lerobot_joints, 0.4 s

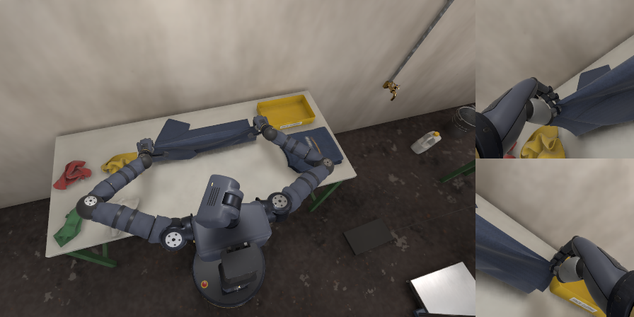R joints 80 67 -79 111 -139 53 -123, 622 -307 988, 36 0 -93, 93 2 36, 0, tips 14 43 123, 17 59 126, 3 56 125, -12 51 122, -27 53 109. L joints -51 121 39 114 35 -41 88, 611 303 986, 36 0 -93, -93 -2 -36, 1, tips 17 -42 122, 23 -58 125, 4 -59 125, -13 -54 122, -27 -55 110. Torso joints 640. Base. Camera -212 84 2170, 47 -17 -87, -26 -96 5
{"right_j1.pos": 79.8, "right_j2.pos": 67.2, "right_j3.pos": -79.2, "right_j4.pos": 110.8, "right_j5.pos": -139.0, "right_j6.pos": 52.9, "right_j7.pos": -122.9, "right_grip.pos": 0, "right_thumb_x.pos": 14.3, "right_thumb_y.pos": 43.4, "right_thumb_z.pos": 122.6, "right_index_x.pos": 16.6, "right_index_y.pos": 58.6, "right_index_z.pos": 126.1, "right_middle_x.pos": 3.2, "right_middle_y.pos": 56.1, "right_middle_z.pos": 125.0, "right_ring_x.pos": -12.2, "right_ring_y.pos": 50.5, "right_ring_z.pos": 122.0, "right_little_x.pos": -27.3, "right_little_y.pos": 52.6, "right_little_z.pos": 109.1, "left_j1.pos": -51.0, "left_j2.pos": 121.2, "left_j3.pos": 38.8, "left_j4.pos": 113.6, "left_j5.pos": 35.4, "left_j6.pos": -40.5, "left_j7.pos": 87.7, "left_grip.pos": 1, "left_thumb_x.pos": 17.2, "left_thumb_y.pos": -42.4, "left_thumb_z.pos": 122.3, "left_index_x.pos": 23.4, "left_index_y.pos": -58.2, "left_index_z.pos": 125.3, "left_middle_x.pos": 4.1, "left_middle_y.pos": -58.6, "left_middle_z.pos": 125.2, "left_ring_x.pos": -12.7, "left_ring_y.pos": -53.6, "left_ring_z.pos": 122.1, "left_little_x.pos": -27.1, "left_little_y.pos": -55.0, "left_little_z.pos": 109.6, "t1.pos": 640.3, "forward.pos": 0.0, "left.pos": 0.0, "turn_left.pos": 0.0}

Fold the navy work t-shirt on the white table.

{"right_j1.pos": 74.9, "right_j2.pos": 71.2, "right_j3.pos": -80.2, "right_j4.pos": 116.6, "right_j5.pos": -146.8, "right_j6.pos": 50.8, "right_j7.pos": -116.3, "right_grip.pos": 0, "right_thumb_x.pos": 19.1, "right_thumb_y.pos": 71.8, "right_thumb_z.pos": 107.3, "right_index_x.pos": 19.6, "right_index_y.pos": 36.9, "right_index_z.pos": 117.2, "right_middle_x.pos": 4.2, "right_middle_y.pos": 47.9, "right_middle_z.pos": 120.7, "right_ring_x.pos": -12.2, "right_ring_y.pos": 51.3, "right_ring_z.pos": 122.0, "right_little_x.pos": -27.2, "right_little_y.pos": 52.6, "right_little_z.pos": 109.1, "left_j1.pos": -52.4, "left_j2.pos": 117.9, "left_j3.pos": 35.8, "left_j4.pos": 119.4, "left_j5.pos": 25.0, "left_j6.pos": -43.1, "left_j7.pos": 94.9, "left_grip.pos": 0, "left_thumb_x.pos": 19.5, "left_thumb_y.pos": -69.3, "left_thumb_z.pos": 108.0, "left_index_x.pos": 20.2, "left_index_y.pos": -39.4, "left_index_z.pos": 117.3, "left_middle_x.pos": 4.5, "left_middle_y.pos": -48.5, "left_middle_z.pos": 120.6, "left_ring_x.pos": -12.5, "left_ring_y.pos": -53.2, "left_ring_z.pos": 121.6, "left_little_x.pos": -27.5, "left_little_y.pos": -55.5, "left_little_z.pos": 109.6, "t1.pos": 639.2, "forward.pos": 0.1, "left.pos": 0.0, "turn_left.pos": 0.0}
